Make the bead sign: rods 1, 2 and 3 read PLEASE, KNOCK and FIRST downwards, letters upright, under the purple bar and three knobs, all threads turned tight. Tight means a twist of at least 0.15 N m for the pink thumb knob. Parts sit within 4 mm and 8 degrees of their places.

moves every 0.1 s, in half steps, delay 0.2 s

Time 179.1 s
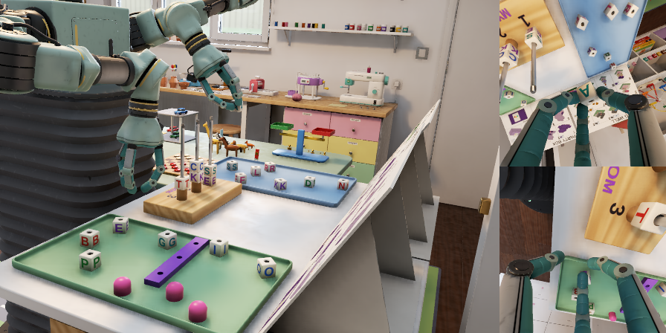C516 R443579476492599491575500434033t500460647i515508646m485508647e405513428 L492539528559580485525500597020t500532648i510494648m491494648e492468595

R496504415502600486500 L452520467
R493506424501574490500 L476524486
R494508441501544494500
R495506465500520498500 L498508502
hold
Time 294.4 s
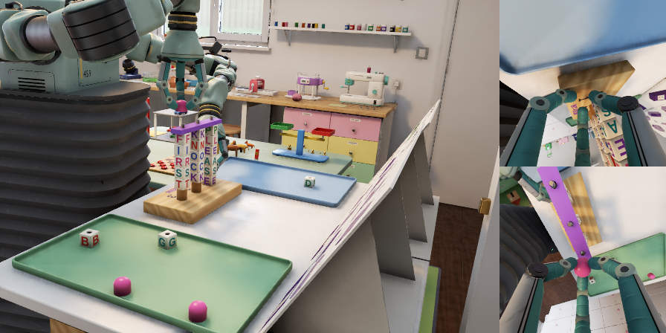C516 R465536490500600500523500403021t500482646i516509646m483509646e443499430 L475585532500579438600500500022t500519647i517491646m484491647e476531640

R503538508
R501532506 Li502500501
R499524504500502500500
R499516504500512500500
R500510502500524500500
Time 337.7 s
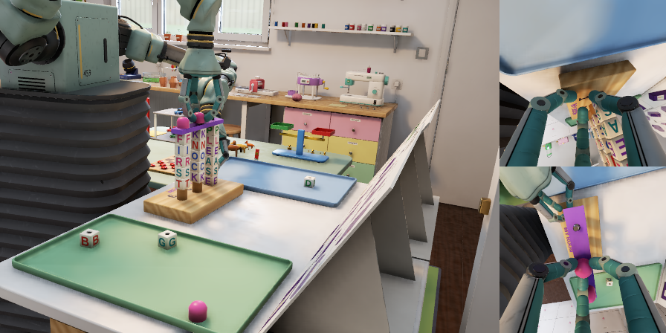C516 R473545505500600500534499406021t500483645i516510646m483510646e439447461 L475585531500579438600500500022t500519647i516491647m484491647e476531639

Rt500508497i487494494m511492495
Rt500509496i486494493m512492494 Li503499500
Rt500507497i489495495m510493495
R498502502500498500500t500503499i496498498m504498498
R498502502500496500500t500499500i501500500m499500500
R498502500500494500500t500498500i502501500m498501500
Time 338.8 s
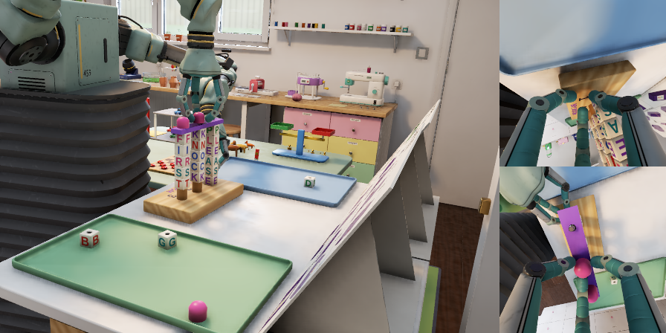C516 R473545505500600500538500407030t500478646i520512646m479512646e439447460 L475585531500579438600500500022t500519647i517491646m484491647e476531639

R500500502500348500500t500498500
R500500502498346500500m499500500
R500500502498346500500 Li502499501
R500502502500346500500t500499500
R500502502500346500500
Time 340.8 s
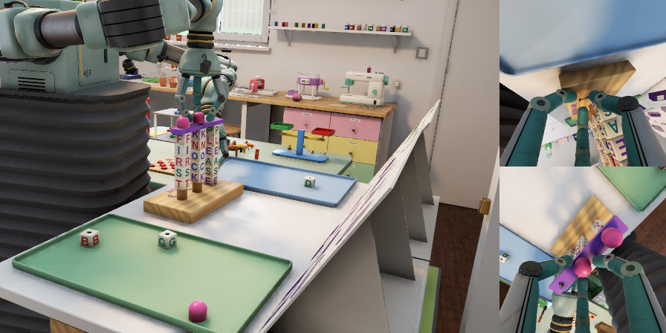C516 R473545505500600500402500518035t500474646i522513646m478512646e452495442 L475585531500579439600500500022t500519647i516490647m484491647e476531639

R498502502500392500500
hold
R499500504500474500500 Li503499500
hold
Li503500501
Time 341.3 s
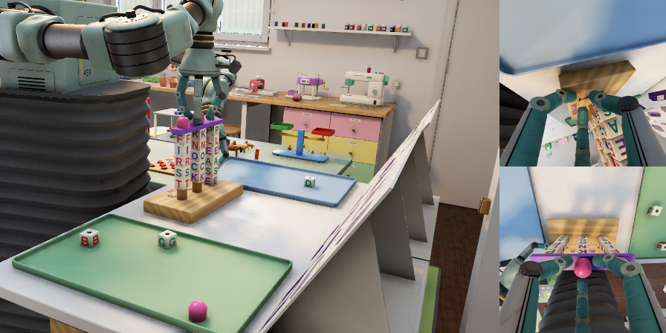C516 R473545505500600500416500446035t500474646i522513646m478512646e454505443 L475585531500579438600500500022t500519647i516490647m484491647e476531639

Li503500501
Rt500503500i497498500m504498500
R497502504498502500500t500509500i496498500
R497502504498504500500t500504500i496498500m504498500
R497502504500506500500t500504500i496498500m504498500e488490484
R498502502500514500500t500499500i496498500m504498500
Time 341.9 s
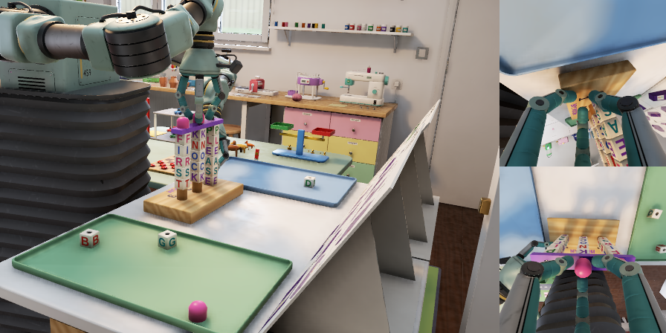C516 R473545505500600500418500443030t500478646i520512646m480511647e454506443 L475585531500579438600500500022t500519647i517490646m484491647e476531639

R498500502500550500500t500503499i496497498m505498498 Li503500502
R498500502500592500500t500510496i487492493m513493493
R500500502500626500500t500516493i480489488m520488488
R500500502500644498500i480491489m518489489
R500500502500650498500t500515493e479448481 Li503500501
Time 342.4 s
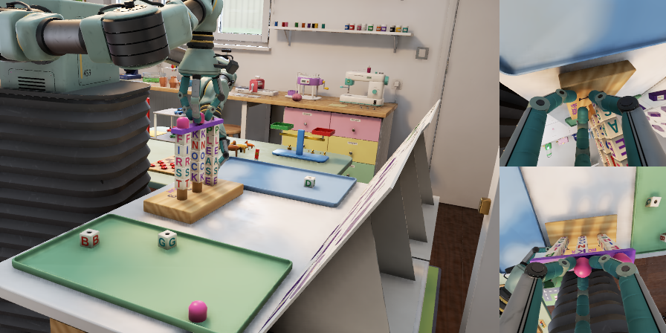C516 R473545505500600500408500462023t500481646i518509646m484510646e453501443 L475585531500579438600500500022t500519647i517490647m484491647e476531639

R499500504500650498500t500514493
R497500504500650500500i482491490m517489490
R499500504500650500500t500516492i479489488m519488488
R497500504500652500500t500513493i482491490m516489490
R497500504500652498500t500515492i480490488m519488488
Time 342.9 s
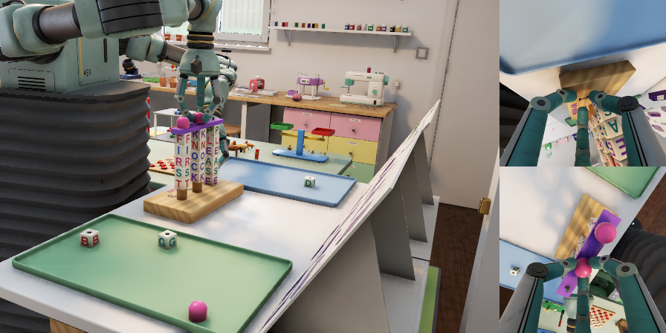C516 R473545505500600500418501557021t500482646i517509646m485510646e451489442 L475585531500579439600500500022t500519647i517491647m484491647e476531639

R497500504500652498500t500517491i477488486m521487486e475446492
R499498504500650498500t500520489i474487483m524485483
R499498504500650500500t500521489i474486483m525485483e479460493
R500498502500652500500
R500498502500652498500
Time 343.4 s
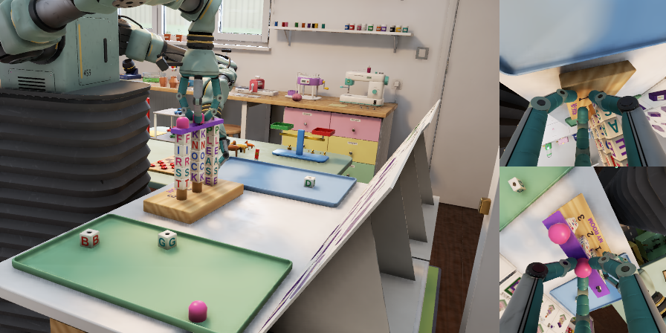C516 R473545505500600499506501600020t500482646i516509645m484509646e448477443 L475585531500579439600500500022t500519647i516491647m484491647e476531639

R500500502500652498500 Li503499500
R499498504500650498500 Li503498500
R497498504500650498500
R499498504500652498500
R497498504500652498500
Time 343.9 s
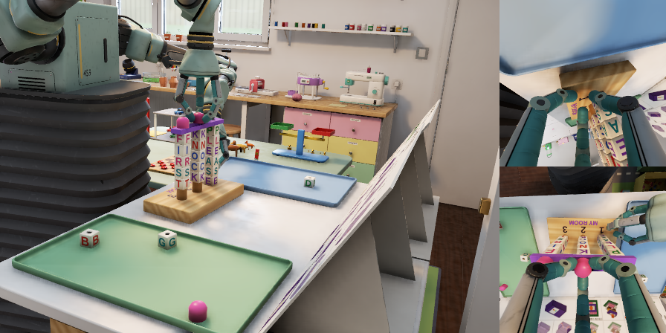C516 R473545505500600499588500547020t500482646i516509645m485509646e445466447 L475585531500579439600500500022t500519647i517491646m484491647e476531639

R500498502500652498500e473448518 Li502498502
R500498502500652498500e475456517
R500498502500652500500
R500498502500650500500
R500498502500650500500
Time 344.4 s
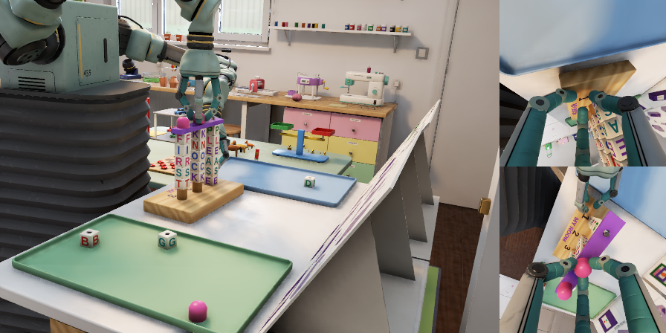C516 R473545505500600500586500448020t500482646i516509645m485509646e442455454 L475585532500579439600500500022t500519647i517491646m484491647e476531639

R500498502500644498500
R500498502500606498500t500518490i477489486m521486486
Rt500519489i476488485m522486485
Rt500514493i482491490m516489490 Li502498501
R498498502498508500500m517489490
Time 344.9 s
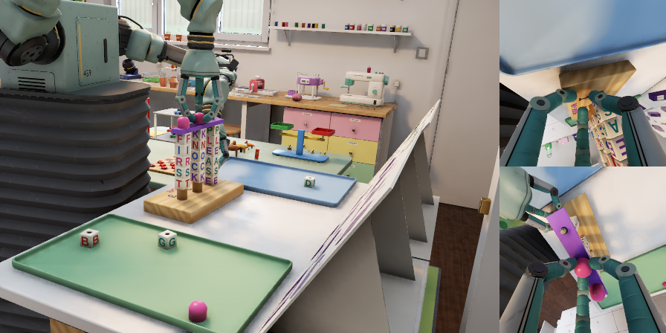C516 R473545505500600500512500401020t500482646i516509645m485509646e438444464 L475585532500579439600500500022t500519647i517491647m484491647e476531639

hold
hold
hold
hold
hold
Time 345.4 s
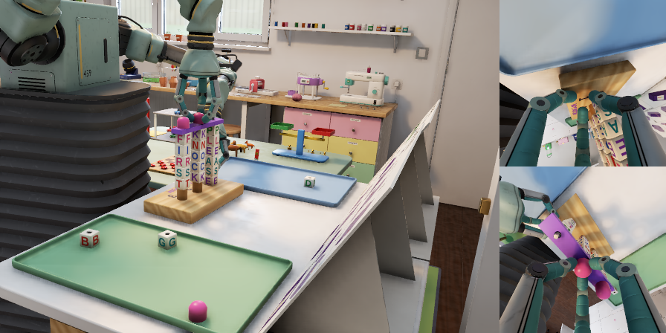C516 R473545505500600500494500400021t500482646i516510646m484509646e437443466 L475585531500579439600500500022t500519647i516490647m484491647e476531639

hold
R497496504
Li503499501
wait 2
R497496504500498500500t500508496i491495495m509495495
R499496504500496500500t500499500i499500500m501500500
R500496502500494500500t500498500i501501500m499501500 Li503500501
R500498502500486500500t500497500i502501500m498501500
R498500502500448500500t500497500i503501500m497501500
R498502502500402500500t500497500i503501500m497501500
R498502502500366500500i503501500m497501500
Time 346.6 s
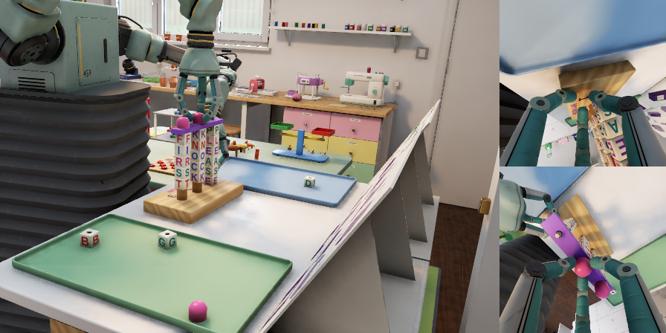C516 R473544505500600500497500400026t500480646i518511646m482511646e437443465 L475585531500579438600500500022t500519647i516490647m484491647e476531639

R500502502500350500500t500498501i502501500m498501500
R500502502500344500500t500498501i502501500m498501500
R500502502500342500500m499501500 Li503500501
R500502502498340500500t500499500
R500502502498340500500t500499500
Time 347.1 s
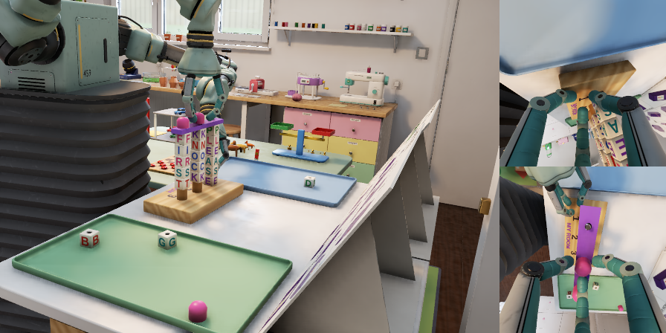C516 R473544505500600500563500422033t500476646i521512646m479512646e441453455 L475585531500579439600500500022t500519647i516490647m484491647e476531639

R500502502498340500500
R500500502500340502500
R500500502500340502500e511578453
R498500502500340502500
R498502502500340500500
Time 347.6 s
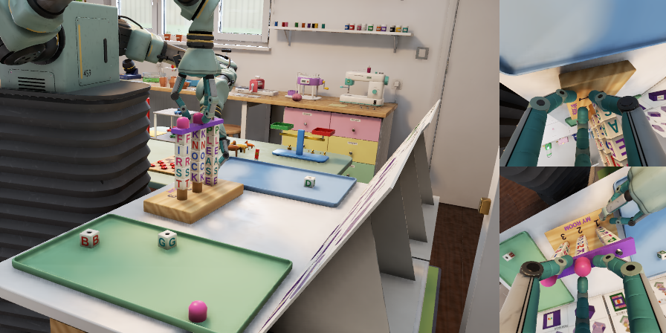C516 R473544505500600500595500530035t500474647i522513646m478513646e445466447 L475585531500579438600500500022t500519647i516490647m484491647e476531639

R497502504500340500500
R499502504500342500500
R499502504498342500500
R500502502498340500500
R498502502500340500500e505572480
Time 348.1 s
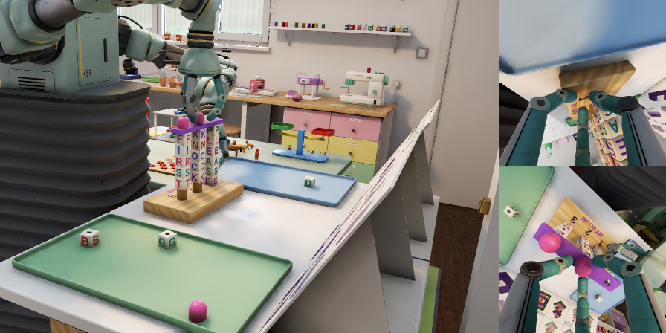C516 R473544505500600500528500596035t500474647i522513646m478513646e448479442 L475585531500579438600500500022t500519647i516491647m484491647e476531639

R498502502500340500500
R497502504500340500500
R499500504500340500500e505574491
R499500504498340500500
R499500504498340500500
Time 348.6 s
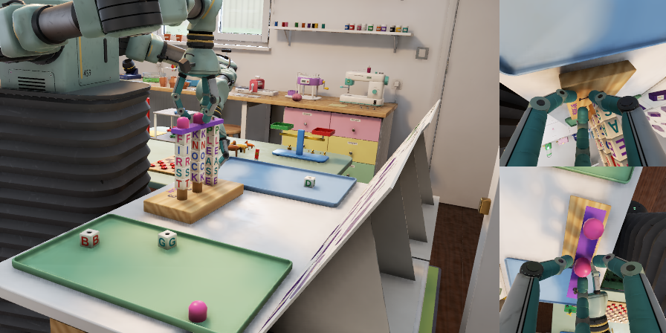C516 R473545505500600500421500561035t500474647i522513646m478513646e451491441 L475585531500579439600500500022t500519647i516491647m484491647e476531639

R500502502498348500500
R500502502500388500500 Li504500501
hold
R497500504500474500500
hold
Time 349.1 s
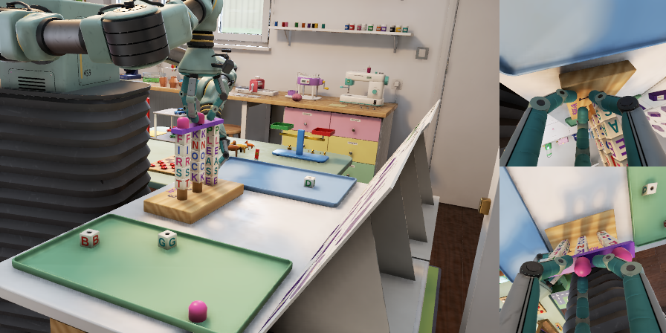C516 R473544505500600500407500464035t500474647i522513646m478513646e453503443 L475585531500579438600500500022t500519647i516491647m484491647e476531639

R497500504 Li503499502
hold
Rt500504500i497498500m503498500
R500502502500502500500t500505500m504498500
R500502502500504500500t500505500i496498500m504498500
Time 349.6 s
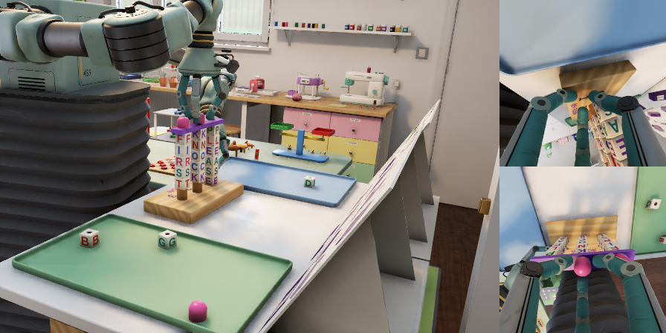C516 R473544505500600500412500453035t500474647i522513646m478513646e454504443 L475585531500579438600500500022t500519647i516491647m484491647e476531639

R500502502500506500500t500505500i496498500m504498500 Li504498501
R500502502500514500500t500504500i496498500m504498500e488492484
R498502502500550500500t500500499i496498500
R498502502500592500500t500508496i491494495m510494495
R498502502500626500500t500516492i481489489m519488488
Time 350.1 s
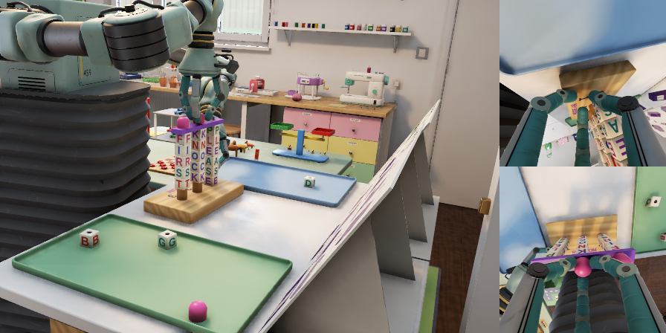C516 R473544505500600500409500458024t500481647i517510647m482511647e453503443 L475585531500579438600500500022t500519647i516491647m484491647e476531639

R499500504500644500500t500520490i478488485m523486484
R499500504500650500500i478489486m523486485e478446483 Li504498501
R499500504500650498500t500519490
R497500504500650498500t500519490i477489486m522485485
R497500504500650498500
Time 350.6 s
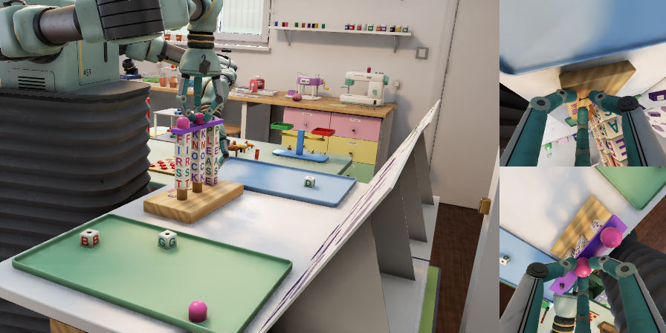C516 R473545505500600500405500531020t500482646i516508645m484510646e451493442 L475585531500579438600500500022t500519647i516491647m484491647e476531639

R499500504500652500500
R500500502500652500500e477448491
R500500502500652500500
R500500502500650498500e479456495 Li504499501
R500500502500650498500
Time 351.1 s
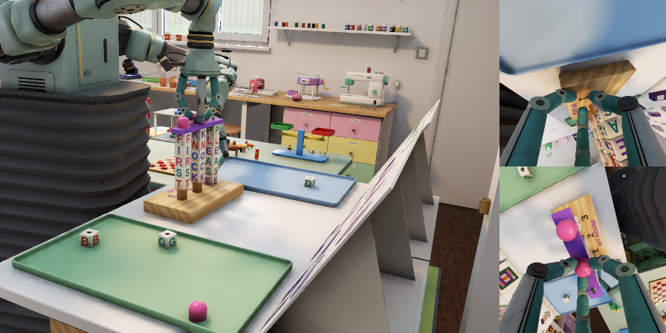C516 R473545505500600500477500597020t500482646i516509645m484509646e449481442 L475585531500579439600500500022t500519647i517490646m484491647e476531639

R500500502500652498500e478458497
R500500502500652500500
R500500502500652500500
R500500502500652500500
R498500502500650498500 Li503499502
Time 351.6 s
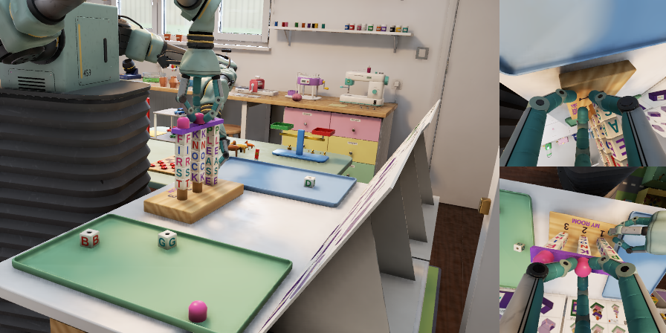C516 R473545505500600500578500562020t500482646i516509645m484509646e446471445 L475585531500579438600500500022t500519647i517490646m484491647e476531639

R498500502500650498500
R498500502500650498500
R498500502500652500500
R500500502500652500500e477452523
R500500502500652500500
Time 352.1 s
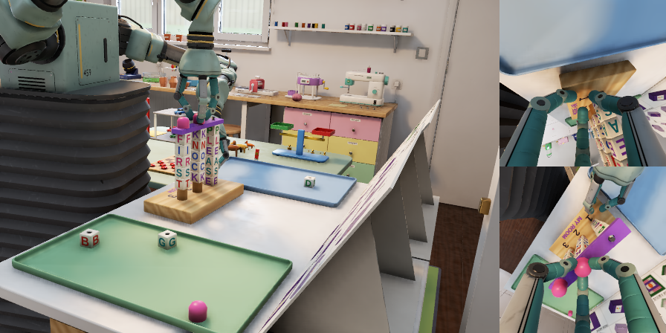C516 R473545505500600500597500475020t500482646i516509645m484509646e443458451 L475585531500579438600500500022t500519647i516491647m484491647e476531639

R497500504500652500500
R497500504500650498500
R497500504500644498500
R500500502498606498500 Li504499501
R500500502
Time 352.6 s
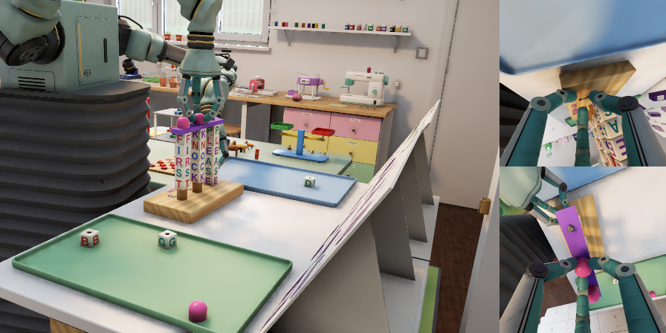C516 R473545505500600500519500402020t500482646i516509645m484509646e439447460 L475585531500579439600500500022t500519647i516490647m484491647e476531639

hold
R500500502500508500500
hold
hold
R498500502500498500500t500514493i482492490m517488489
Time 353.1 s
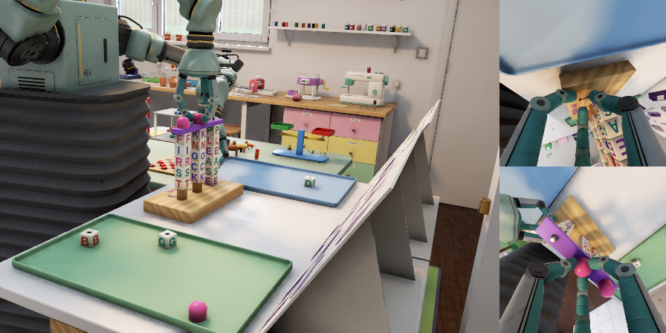C516 R473545505501600500482500402020t500482646i516509645m484509646e437442467 L475585531500579438600500500022t500519647i516490647m484491647e476531639

R498500502500496500500t500505498i494497497m506496497
R497500504500494500500t500499500i501500500m499500500
R497500504500486500500t500498500i502501500m499501500
R497500504500446500500t500497500i503501500m498502500
R498500502500398500500t500496500i503502500m497502500
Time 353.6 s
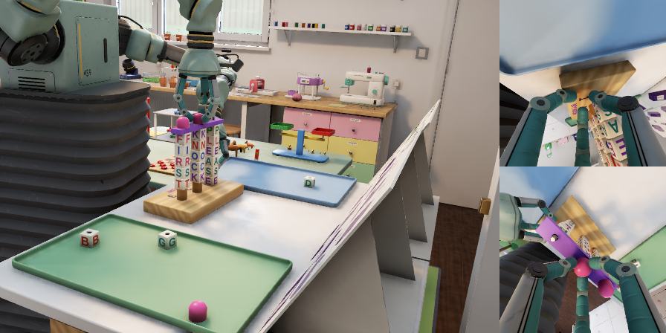C516 R473545505500600500484500401024t500481646i517510646m482510646e437442466 L475585531500579438600500500022t500519647i516491647m484491647e476531639

R500502502500362500500
R500502502498344500500 Li504499501
R500502502498338500500t500499500i501501500
R500500502498336500500t500498500i502501500m499501500
R500500502500336502500m499501500
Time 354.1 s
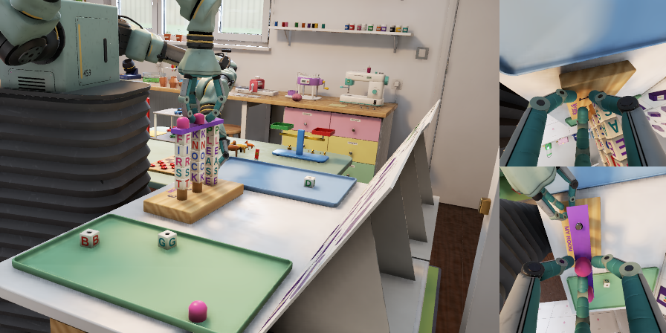C516 R473545505500600500555500416031t500476646i520512646m479512646e440449458 L475585531500579439600500500022t500519647i517490647m484491647e476531639

R500500502500336502500m499501500
R500502502500336500500e514582443
R500502502500336500500m499500500
R499502504500336500500
R499502504500336500500
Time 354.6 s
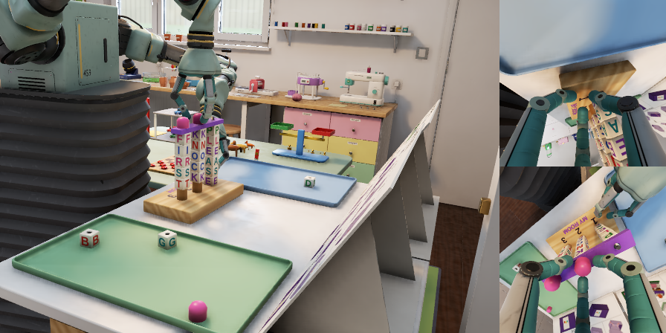C516 R473545505500600500599500513035t500475646i522513646m478513646e444463448 L475585531500579438600500500022t500519647i517490646m484491647e476531639

R499502504498336500500
R498502502498336500500
R498500502498336500500e506574471
R498500502500334500500
R499500504500334502500 L498504502
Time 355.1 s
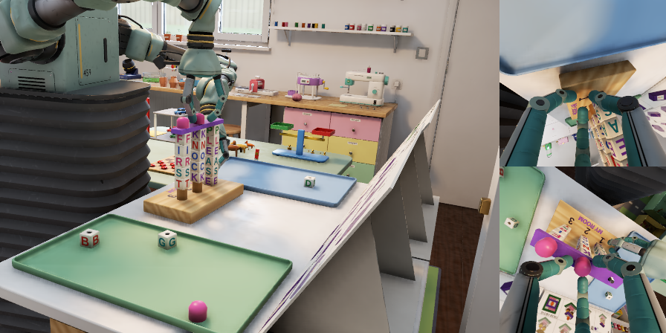C516 R473545505500600500532500595035t500475646i522513646m478513646e448476443 L475585531500579438600500500022t500519647i517490646m484491647e476531639

R499502504500336502500 L500506502
R499502504498336500500
R500502502500336500500e504578484 L500508502
R498502502500334500500 L498508502i504499502
R500502502500336500500 L498510502
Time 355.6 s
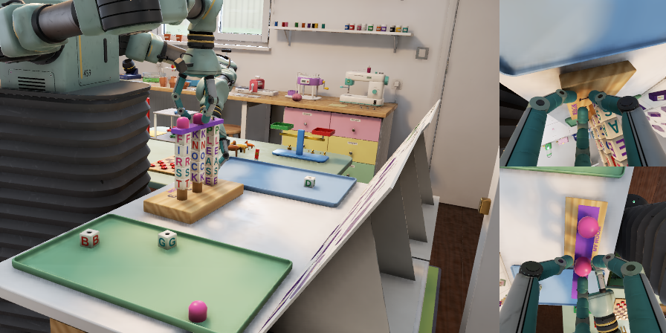C516 R473545505500600500437500578035t500474646i522513646m478513646e451489442 L475585531500579438600500500022t500519647i516490646m484491647e476531639

R500502502500336500500
R499502504498344500500e503566496 L500510502
R499502504498384500500 L500510502i507498503
hold
R498500502500472500500 Li509498504
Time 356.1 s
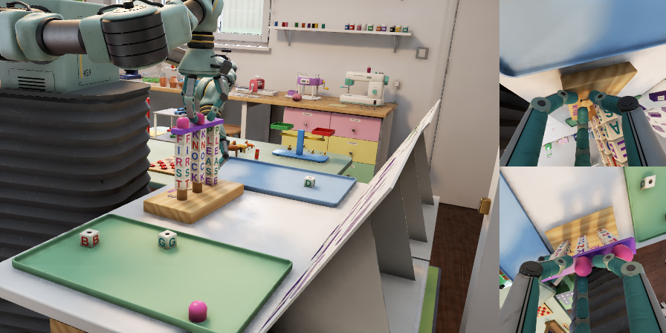C516 R473545505500600500405500468035t500474646i522513646m478513646e453502442 L475586532500579439600500500020t500519647i514491645m484491647e476531639

Li510498504
Li511497504
Li512497504
R499502504t500503500i498498500m503498500
R499502504500502500500t500504500i497498500m504498500 Li513497504
R499502504500504500500t500504500 Li514496505
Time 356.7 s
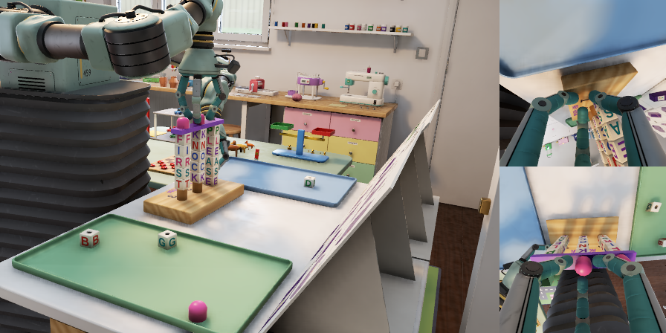C516 R473545505500600500413500450035t500474646i522513646m478513646e454506443 L475586532500579438600500500019t500519647i513491645m484491647e476531639

R500502502500506500500t500504500i497498500m504498500e488494484 Li515496505
R500502502500514500500t500504500i501501500m504498500e486482482
R500500502500548500500t500502500i500501500m502499500 Li516496505
R499500504500586500500t500505497i492495496m507496496 Li517496505
R498500502500618500500t500509495i486492493m512493493e481456479
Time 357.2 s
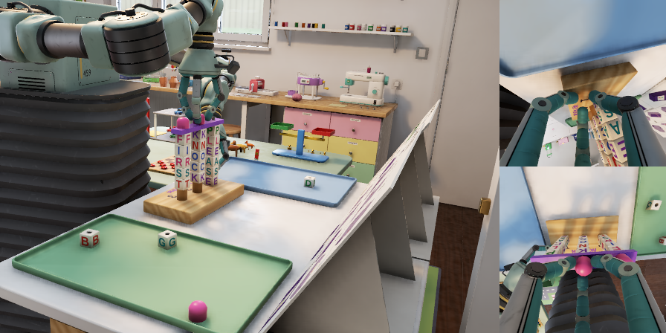C516 R473545505500600500412500453026t500480646i520511646m483510646e454504443 L475586531500579438600500500020t500519647i513491646m484491647e476531639

R498500502500632500500i487493494 Li518495505
R500500502500636498500t500511495i485493493m512493493
R499500504500638498500t500513494i483491491m515492491 Li519495505
R497500504500640498500t500515493i480489490m518490490e478452483 Li519495505
R497500504500640500500 Li520495505
